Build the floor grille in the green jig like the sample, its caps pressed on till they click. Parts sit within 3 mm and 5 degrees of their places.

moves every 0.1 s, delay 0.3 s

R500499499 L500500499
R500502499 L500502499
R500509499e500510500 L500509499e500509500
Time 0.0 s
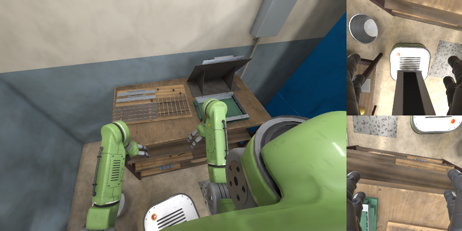C553 R541664337500600500407500462126t518426647i518574647m482574647r482426647e542627264 L451664310500600500593500538126t518574647i518426647m482426647r482574647e450618235 E478553

R500516499e500517500 L500516499e500517500
R500518499e500519500 L500518499e500520500
R500514499e500515500 L500514499e500516500
R500507499 L500507499
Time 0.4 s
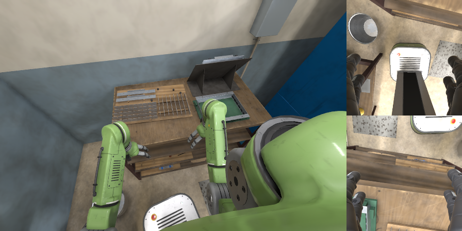C553 R541665337500600500407500462126t518426647i518574647m482574647r482426647e542627264 L451665310500600500593500538126t518574647i518426647m482426647r482574647e450618235 E478553

hold
hold
hold
hold
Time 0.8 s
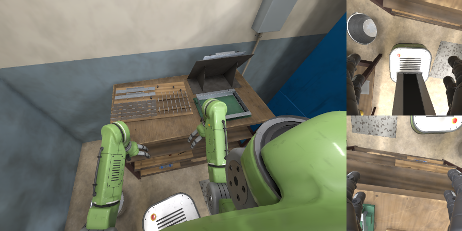C553 R541664337500600500407500462126t518426647i518574647m482574647r482426647e542628264 L451664310500600500593500538126t518574647i518426647m482426647r482574647e451619235 E478553

L500498499
L500497499
hold
L500499499
hold
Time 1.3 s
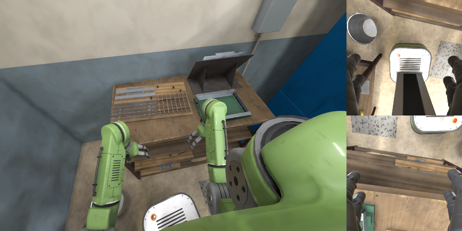C553 R541664337500600500407500462126t518426647i518574647m482574647r482426647e542628264 L451664310500600500593500537126t518574647i518426647m482426647r482574647e451618235 E478553

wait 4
L500499498
hold
hold
hold
B502498497
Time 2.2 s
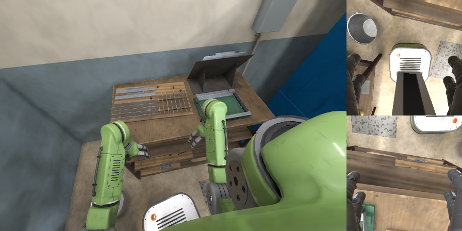C553 R541664337500600500407500462126t518426647i518574647m482574647r482426647e542628264 L451664310500600500593500538126t518574647i518426647m482426647r482574647e450618235 E478553

B506493489
L501500500 B513486477
B519479464
B525472453
B530466443
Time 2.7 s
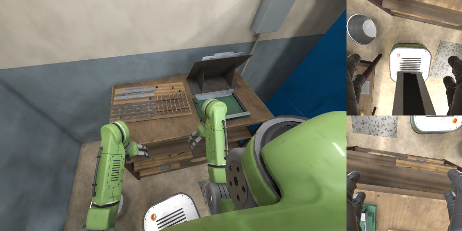C553 R542664338500600500407500462126t518426647i518574647m482574647r482426647e544628267 L452664310500600500593500538126t518574647i518426647m482426647r482574647e452618238 E478553

B534461435
B537457429
B539454425
B539453424
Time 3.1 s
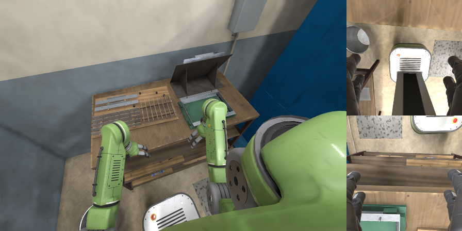C553 R542664337500600500407500462126t518426647i518574647m482574647r482426647e545628267 L452664310500600500593500537126t518574647i518426647m482426647r482574647e453618240 E478553

B539453424
B538454425
B536457430
B533460436
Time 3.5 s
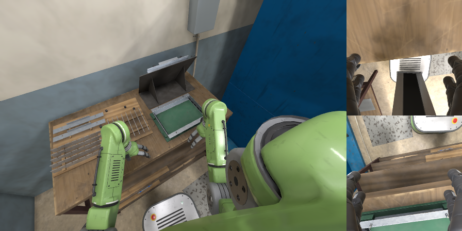C553 R541664336500600500407500462126t518426647i518574647m482574647r482426647e543628264 L452664309500600500593500538126t518574647i518426647m482426647r482574647e451618234 E478553

B528467445
B524473454
B518480466
B512488478
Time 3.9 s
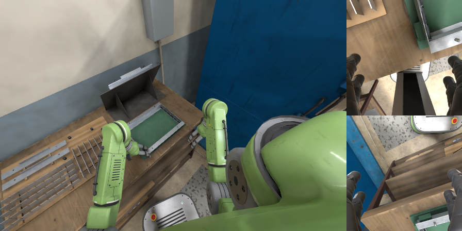C553 R543664339500600500407500462126t518426647i518574647m482574647r482426647e545628270 L453664312500600500593500538126t518574647i518426647m482426647r482574647e453619243 E478553

B505495491
hold
hold
hold
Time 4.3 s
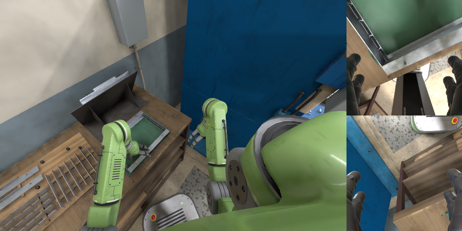C553 R542664338500600500407500462126t518426647i518574647m482574647r482426647e542628267 L452664311500600500593500538126t518574647i518426647m482426647r482574647e451619238 E478553

hold
hold
hold
hold
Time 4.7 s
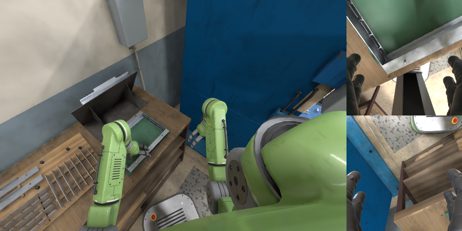C553 R542664339500600500407500462126t518426647i518574647m482574647r482426647e544628269 L453664312500600500593500538126t518574647i518426647m482426647r482574647e452619240 E478553

hold
hold
E501500
E516500
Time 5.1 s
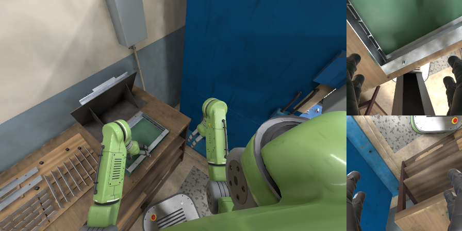C553 R542664339500600500407500462126t518426647i518574647m482574647r482426647e543628268 L452664312500600500593500538126t518574647i518426647m482426647r482574647e452619239 E478553

E543500
E570500
E581500
E570500
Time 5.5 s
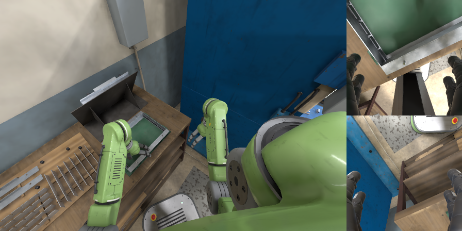C553 R548664336500600500405500468126t518426647i518574647m482574647r482426647e545628266 L457664315500600500595500532126t518574647i518426647m482426647r482574647e452619242 E481553

hold
hold
hold
hold
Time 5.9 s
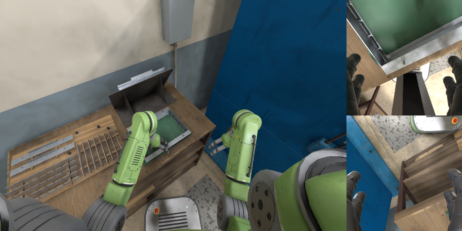C553 R575664319500600500400500496126t518426647i518574647m482574647r482426647e552628252 L481664324500600500600500504126t518574647i518426647m482426647r482574647e456619255 E498553

hold
hold
hold
R509500508500502500500t500504500i500496500m500496500r500504500 L492501509t500495500i500505500m500505500r500495500
R518499514500504500500t500510500i500490500m500490500r500510500e505493511 L483501516500499500500t500490500i500510500m500510500r500490500e498500499
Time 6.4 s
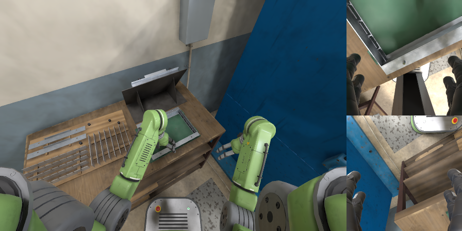C553 R578664316500600500400500500126t518426647i518574647m482574647r482426647e552628250 L485664325500600500600500500126t518574647i518426647m482426647r482574647e457619257 E500553

R524498519500506500500t500512500i500489500m500489500r500511500 L477501520500493500500t500488500i500512500m500512500r500488500
R528498520500507500500t500510500i500489500m500489500r500511500 L472502520500487501500t500490500i500511500m500511500r500489500
R531498518500508500500t500507500i500489500m500489500r500511500 L463502519500482501500t500493500i500511500m500511500r500489500
R532497515500508500500t500505500i500489500m500489500r500511500 L455501518500478500500t500495500i500511500m500511500r500489500
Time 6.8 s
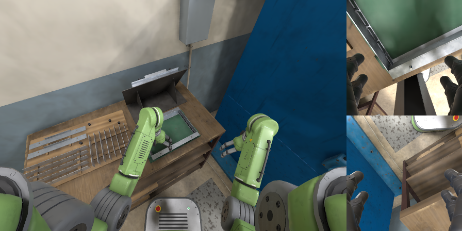C553 R584664321500600500400500505113t518435647i518565647m482565647r482435647e555627256 L478664330501600500600499504113t518565647i518436647m482436647r482564647e457619260 E500553

R532498510500507499500t500505500i500489500m500489500r500511500 L450501513500477500500t500495500i500511500m500511500r500489500
R532499505500506499500t500506500i500489500m500489500r500511500 L448502508500476501500t500494500i500511500m500511500r500489500
R526500500500505499500t500507500i500489500m500489500r500511500 L448502502500476502500t500493500i500511500m500511500r500489500
R518501497500504500500t500508500i500489500m500489500r500511500 L448501498500476501500t500492500i500511500m500511500r500489500
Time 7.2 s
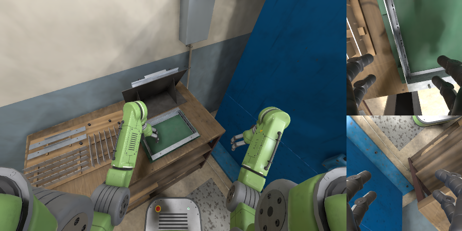C553 R599663326499600499402500518090t518445647i518550647m482550647r482450647e562625265 L456665337501600500592499538089t518555647i518450647m482450647r482550647e455619263 E500553

R509501498t500509500i500489500m500489500r500511500 L448501493500476501500t500491500i500512500m500512500r500488500
Rt500509500i500488500m500488500r500512500 L448501489500476502500t500491500i500512500m500512500r500488500
R501502501500500499500t500509500i500489500m500489500r500511500 L449502484500476502500t500491500i500512500m500512500r500488500
Rt500509500i500494500m500494500r500506500 L451502481500476501500t500491500i500512500m500512500r500488500
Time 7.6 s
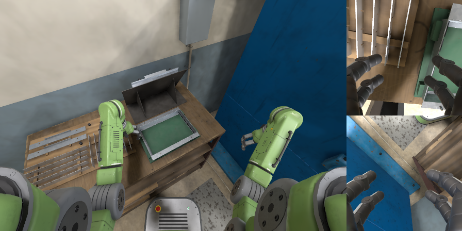C553 R605662325499600499403499522066t518455647i518537647m482537647r482463647e565625268 L433665335501600500573499569066t518545647i518464647m482464647r482536647e451620263 E500553

Rt500512500i500496500m500496500r500504500 L453502477499476501500t500488500i500513500m500513500r500487500
Rt500503499i500494498m500494498r500506498 L454501474499476501500t500488500i500513500m500513500r500487500
Rt500513497i500479494m500479494r500521494 L455501472499476501500t500487500i500512500m500512500r500488500
Rt500504500i500500499m500500499r500500499 L456501471499476501500t500487500i500506500m500506500r500494500
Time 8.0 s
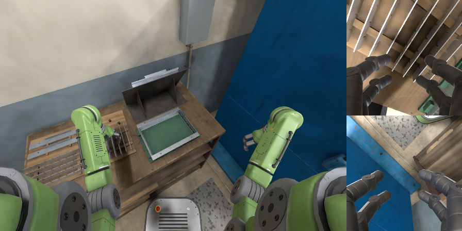C553 R605662325500600500403500522048t518465647i518529647m482529647r482471647e565625267 L414665327501600500548499588043t518535647i518476647m482476647r482524647e448621261 E500553

Rt500510498i500492498m500492498r500508498 L456501471499476502500t500487499i500505499m500505499r500495499
Rt500498501i500511503m500511503r500489503 L456501471499476502500t500496499i500507498m500507498r500493498
L457501471500476501500t500488495i500521491m500521491r500479491
L457501471500476501500t500496500i500500501m500500501r500500501
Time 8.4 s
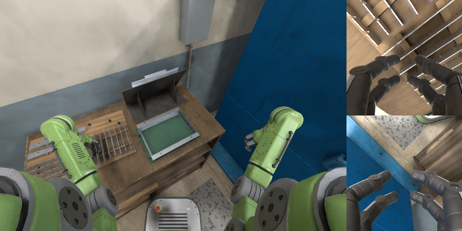C553 R605662325500600500403500522031t518474646i518521645m482521645r482479645e565625268 L394666315501600500513500599016t518518647i518486647m482486647r482514647e445621260 E500553

L457502471499477501500t500492497i500508496m500508496r500492496
L458502473499478501500t500503502i500490503m500494502r500506502
L465502477499480501500t500502501i500493502
L472503481499485501500t500502502
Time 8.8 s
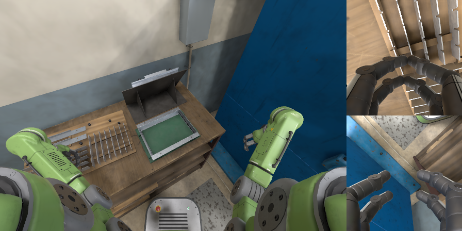C553 R605662325500600500403500522040t518472646i518528647m482528647r482472647e565625268 L373666300501600500474500597000t518510644i518496644m482494645r482506645e438622261 E500553

L480506486499492501500
L487508491500497501500
L495506497
L499502500
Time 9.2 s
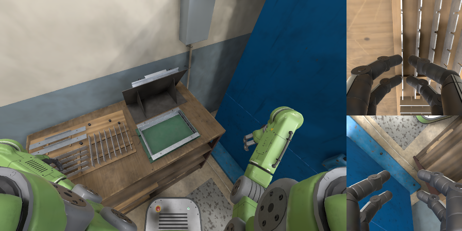C553 R606662325500600500403500522040t518472646i518528647m482528647r482472647e565625268 L361668292501600500456500590008t518512646i518488646m482488647r482512647e431622261 E500553

hold
hold
hold
hold
R501502502 L502500502
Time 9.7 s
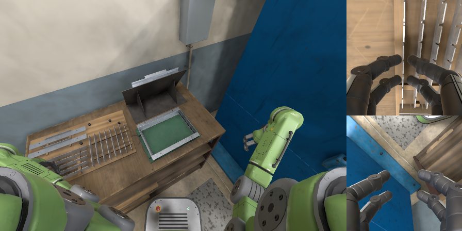C553 R606662325500600500403500522040t518472646i518528647m482528647r482472647e565625268 L360669292500600500456500590008t518512646i518488646m482488647r482512647e430623261 E500553

R502503503 L503501503
hold
hold
hold
L501509499
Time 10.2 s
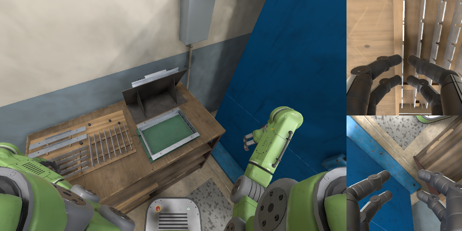C553 R606663326500600499403500522040t518472646i518528647m482528647r482472647e565625268 L361670292500600500456500590008t518512646i518488646m482488647r482512647e430623261 E500553

L500518498
L500520499
L501517500
L501512501499499501500
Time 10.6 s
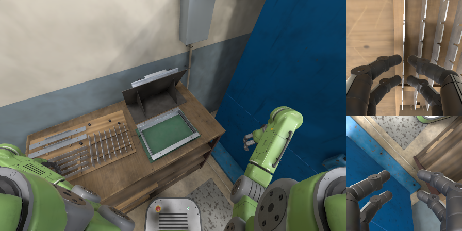C553 R606663326500600500403500522040t518472646i518528647m482528647r482472647e565625268 L360674291500600500456500590008t518512646i518488646m482488647r482512647e430625261 E500553

L501508501
L502504501500500500500
hold
hold
